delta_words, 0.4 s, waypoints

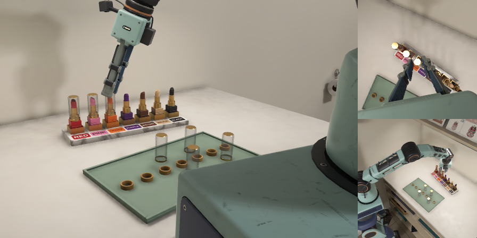R -154 212 811, -34 94 5, 13 0 99, 29. Camera 328, 1 34 94, 100 -4 0

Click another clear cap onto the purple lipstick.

R right 33 up 37 near 41 tipaway 0
